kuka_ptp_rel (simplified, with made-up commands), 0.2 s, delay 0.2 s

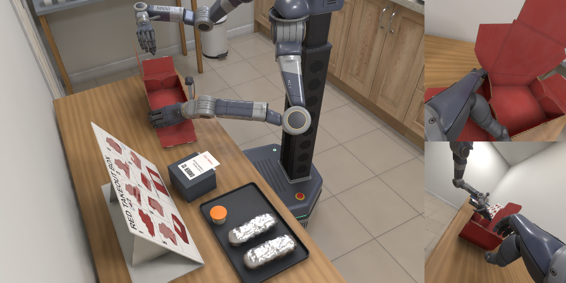R joints 44 55 -37 49 106 -108 -88, 514 -244 130, 0 62 -79, 0 79 62, 52, tips 15 13 125, 21 80 125, 4 80 125, -12 81 122, -27 83 109. L joints 74 43 -93 96 78 -40 32, 501 106 56, -1 -84 -54, -100 -4 9, 96, tips 18 37 106, 21 -130 107, 4 -130 108, -13 -131 104, -31 -125 83. Torso joints 586. Base. Camera 558 1266 916, -13 -73 -67, -97 24 -6

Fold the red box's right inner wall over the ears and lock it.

R: PTP_REL {A1 0.57, A2 -2.82, A3 -2.59, A4 1.46, A5 -0.30, A6 2.81, A7 -2.11}
R: GRIP(52.3)
L: PTP_REL {A1 -0.02, A2 -0.02, A3 -0.01, A4 -0.05, A5 0.01, A6 0.02, A7 -0.04}
